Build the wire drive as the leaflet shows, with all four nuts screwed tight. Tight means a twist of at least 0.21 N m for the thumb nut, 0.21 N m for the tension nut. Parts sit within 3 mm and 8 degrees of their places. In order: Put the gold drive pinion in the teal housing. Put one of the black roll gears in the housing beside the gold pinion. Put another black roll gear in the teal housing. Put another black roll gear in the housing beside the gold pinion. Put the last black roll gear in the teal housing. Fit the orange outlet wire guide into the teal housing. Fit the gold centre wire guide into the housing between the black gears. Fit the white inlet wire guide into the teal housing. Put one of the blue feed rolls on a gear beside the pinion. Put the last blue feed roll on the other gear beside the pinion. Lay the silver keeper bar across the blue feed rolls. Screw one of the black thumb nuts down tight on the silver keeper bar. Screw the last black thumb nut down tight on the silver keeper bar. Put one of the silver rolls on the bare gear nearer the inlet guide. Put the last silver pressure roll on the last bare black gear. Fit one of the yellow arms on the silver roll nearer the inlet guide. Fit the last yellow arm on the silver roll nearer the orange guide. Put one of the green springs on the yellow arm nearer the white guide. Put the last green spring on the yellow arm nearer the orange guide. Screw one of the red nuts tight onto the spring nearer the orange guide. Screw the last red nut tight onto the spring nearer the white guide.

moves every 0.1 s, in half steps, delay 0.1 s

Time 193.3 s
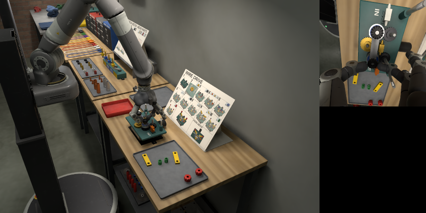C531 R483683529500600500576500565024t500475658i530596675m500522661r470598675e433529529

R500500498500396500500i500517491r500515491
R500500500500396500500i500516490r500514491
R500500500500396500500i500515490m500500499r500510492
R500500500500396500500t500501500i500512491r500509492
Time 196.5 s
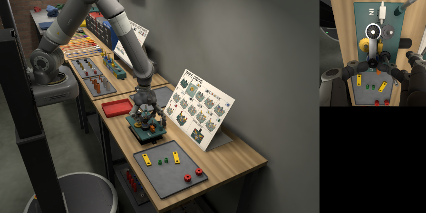C531 R484683528500600500590500544020t500478658i530595676m500520660r470595676e433529531

R500500500500496500500t500502499i500501500m500497499r500501500
R500500500500492500500t500499500i500502499m500501500
R500500500500486500500t500498500m500502500
R500500500500476500500
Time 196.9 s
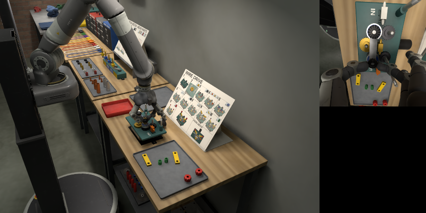C531 R484683528500600500587500549021t500477658i530597675m500521660r470596676e433529531

R500500500500446500500t500498500i500504498r500503498
R498500500500414500500i500514492r500514492
R498500500500398500500i500520488r500521487
R500500500500396500500i500519487r500520487
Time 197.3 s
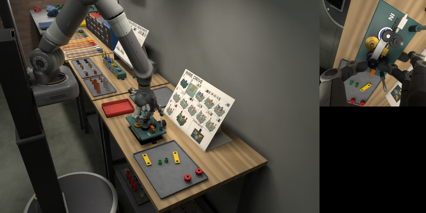C531 R483683528500600500546500589024t500475658i530609669m500522660r470608669e433529525

R502500500500398500500i500514490r500514490
R500500500500398500500i500509493r500509493
R500500500500398500500
R500500500500398500500i500502498r500503497
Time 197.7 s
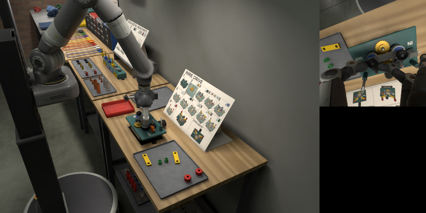C531 R483683528500600500469500595024t500475658i530623658m500522660r470623659e432531517

R500500500500398500500
R500500500500406500500i500501499
R500500500502442500500
hold
